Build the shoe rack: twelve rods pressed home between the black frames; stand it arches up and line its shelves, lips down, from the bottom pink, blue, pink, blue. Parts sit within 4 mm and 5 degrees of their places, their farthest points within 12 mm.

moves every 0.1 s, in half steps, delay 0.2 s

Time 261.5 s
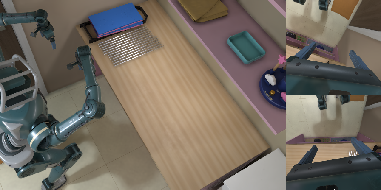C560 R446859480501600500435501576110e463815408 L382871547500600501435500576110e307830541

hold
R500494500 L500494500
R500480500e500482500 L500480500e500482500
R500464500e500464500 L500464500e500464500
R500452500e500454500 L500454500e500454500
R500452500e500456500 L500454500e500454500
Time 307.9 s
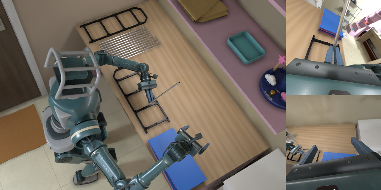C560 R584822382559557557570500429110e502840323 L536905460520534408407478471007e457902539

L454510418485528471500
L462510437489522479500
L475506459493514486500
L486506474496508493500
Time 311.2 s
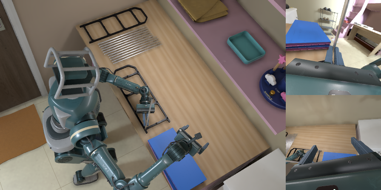C560 R584822382559557557570499429110e502840323 L532915432503514401400500497007e462912517

L500502498
hold
hold
hold
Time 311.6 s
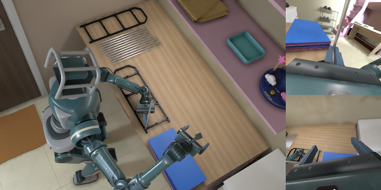C560 R584822382559557557570500429110e502840323 L532915431504516401400500496007e462912518

L500502500502500500510
L500502500502500500506
hold
hold
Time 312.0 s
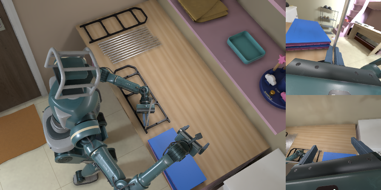C560 R584822382559557557570500429110e502840323 L532915431504517401400500496016e462912518

L500500502
L500500506
L500500515
L499498537
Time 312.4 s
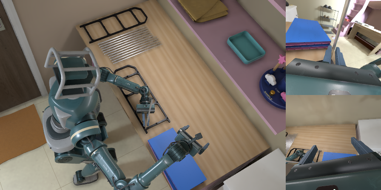C560 R584822382559557557570500429110e502840323 L532915431504517402400500496013e462911519

L498498559501498502500
L500494581506490510500
L501488595512480519500
L503482612515472529500
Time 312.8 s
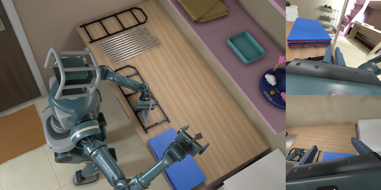C560 R584822382559557557570500429110e502840323 L532915441505518402400498495013e459910526

L504480623518466535500
L503478629519464538500
L500480632521464538500
L496484631521462538500
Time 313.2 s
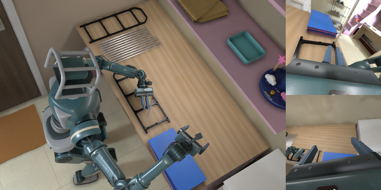C560 R584822382559557557570500429110e502840323 L532911465520533408406479472013e451902544

L492490630523460541500
L483496626522458543500
L476502620524458543500
L470510610524458543500
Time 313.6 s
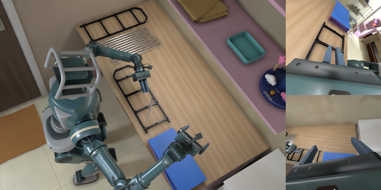C560 R584822382559557557570500429110e502840323 L531908493532555423427462443013e442889559

L464516602524458543500
L457522596522458543500
L451526589522458543500
L446532583524458545500
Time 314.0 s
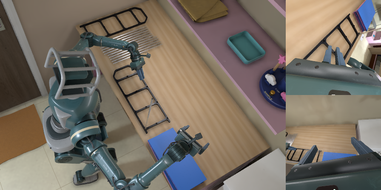C560 R584822382559557557570500429110e502840323 L525910513532575442458457421013e436880564

L443534579524458545500
L441534578524458543500
L440534576524458543500
L440532574524460543500
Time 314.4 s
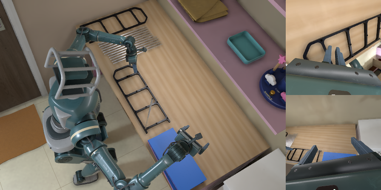C560 R584822382559557557570500429110e502840323 L513917533518593467503466406013e430873568

L444530568523462541500
L452524558518468533500
L462518546514474526500
L474512531510482519500
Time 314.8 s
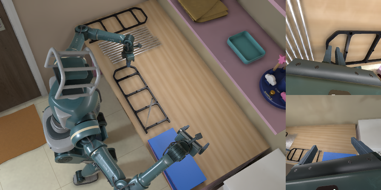C560 R584822382559557557570500429110e502840323 L501924548496599486537489408013e429871569

L483508516507490512500
L494504507
hold
L500500500500500500500
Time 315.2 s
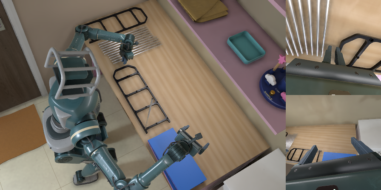C560 R584822382559557557570500429110e502840323 L496926554485599491548499412013e429871569

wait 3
L496502507
L492504516
L485506527
L480510532
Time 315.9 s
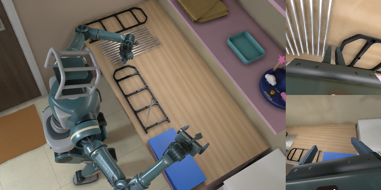C560 R584822382559557557570500429110e502840323 L495926555485598492548500412013e429871569

L483516525
L492520515
L499520504
L500516500
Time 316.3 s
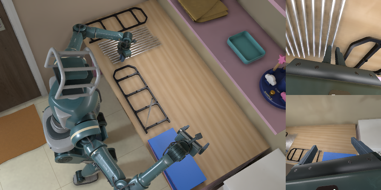C560 R584822382559557557570500429110e502840323 L492929560485598491548500412013e425870569

L500510500
hold
hold
L500504500500502500487
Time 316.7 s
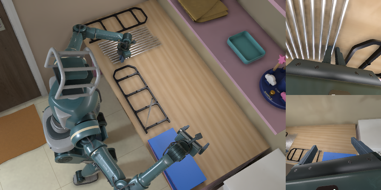C560 R584822381559557557570500429110e502840323 L492931561485598491548500412013e425871569

hold
hold
hold
L500502498
L500496498
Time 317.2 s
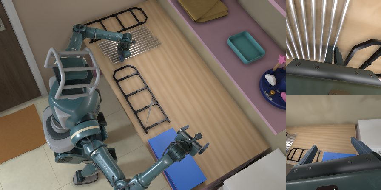C560 R584822382559557557570500429110e502840323 L492931561485598492548500412007e425871569

L503486497
L511468490499502496500
L524456479496508491500
L546460458491518479500
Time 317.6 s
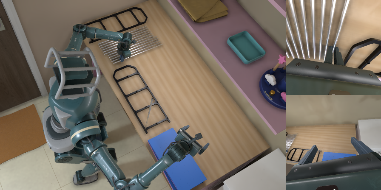C560 R584822382559557557570500429110e502840323 L493928560486599491547499412007e425870569

L572468436485528469500
L591472418483534463500
L601468408480536458500
L605464403480538456500
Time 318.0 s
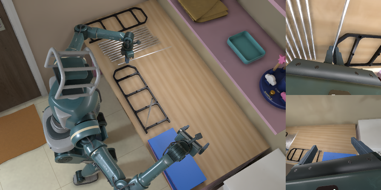C560 R584822382559557557570500429110e502840323 L506921548503599483529483406007e430871568

L605462401479540453500
L603464400479540453500
L603464402479540453500
L599462401479540453500
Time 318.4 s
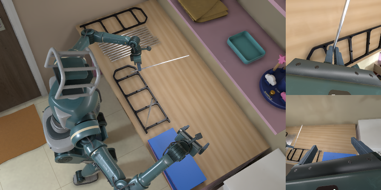C560 R584822382559557557570500429110e502840323 L528913527526590464492465407007e442877564

L594464398479540453500
L581470392479540453500
L562476384477540453500
L537486377477542451500
